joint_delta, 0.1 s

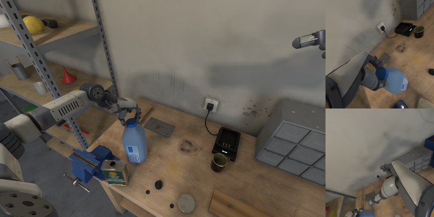R joints 97 44 -48 116 -110 89 -59, 463 -59 671, 36 78 -50, 86 -49 -14, 96, tips 15 -12 123, 21 106 124, 4 106 125, -13 107 122, -28 104 102. L joints 26 71 -30 85 87 -51 -17, 469 377 263, -3 -7 -100, -96 30 0, 39, tips 15 -19 124, 23 -72 125, 6 -73 125, -10 -43 56, -22 -41 51. Torso joints 842. Camera 114 39 761, 66 35 -67, 47 -89 0

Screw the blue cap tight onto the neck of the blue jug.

L493507489529448522535485t501484497i499507498m500508498r500500500l500500500
